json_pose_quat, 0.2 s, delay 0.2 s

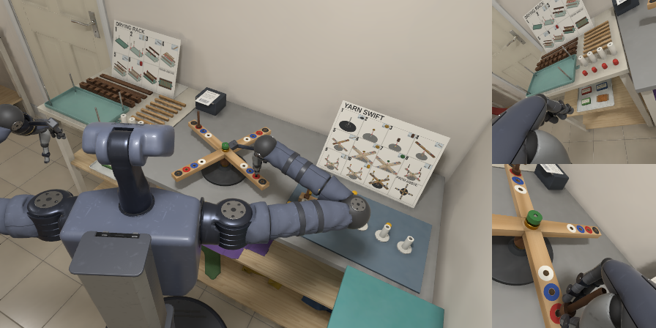R 428 -306 150, -1 2 -100, 100 -9 -1, 13, tips 15 31 125, 24 58 126, 6 60 125, -10 43 56, -22 42 51. L 380 372 242, 0 0 -100, -100 0 0, 96, tips 15 12 123, 21 -106 124, 4 -106 125, -13 -107 122, -28 -104 102. Base. Camera -444 -218 1009, 72 -4 -69, 1 -100 7
{"right": {"position": [0.428, -0.306, 0.150], "rotation": [0.008, -0.740, -0.673, -0.003], "gripper": 0.013, "thumb": [0.015, 0.031, 0.125], "index": [0.024, 0.058, 0.126], "middle": [0.006, 0.060, 0.125], "ring": [-0.010, 0.043, 0.056], "little": [-0.022, 0.042, 0.051]}, "left": {"position": [0.380, 0.372, 0.242], "rotation": [0.000, -0.707, 0.707, 0.000], "gripper": 0.096, "thumb": [0.015, 0.012, 0.123], "index": [0.021, -0.106, 0.124], "middle": [0.004, -0.106, 0.125], "ring": [-0.013, -0.107, 0.122], "little": [-0.028, -0.104, 0.102]}, "base": [0.000, 0.000, 0.000]}

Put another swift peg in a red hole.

{"right": {"position": [0.429, -0.307, 0.143], "rotation": [0.013, -0.739, -0.673, -0.024], "gripper": 0.000, "thumb": [0.018, 0.047, 0.120], "index": [0.022, 0.048, 0.123], "middle": [0.006, 0.054, 0.123], "ring": [-0.011, 0.043, 0.056], "little": [-0.021, 0.041, 0.051]}}
